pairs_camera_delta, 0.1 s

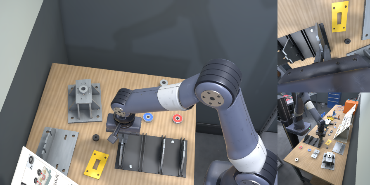R -54 162 1336, -5 59 81, -99 -12 2, 6. Base. Camera 2092, 6 -58 -81

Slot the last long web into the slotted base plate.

position x=+1 y=-10 z=-13 rotation rx=+0.0 ry=-0.1 rz=+0.0 grip=-6 | base forward=+0 left=+0 turn_left=+0.0
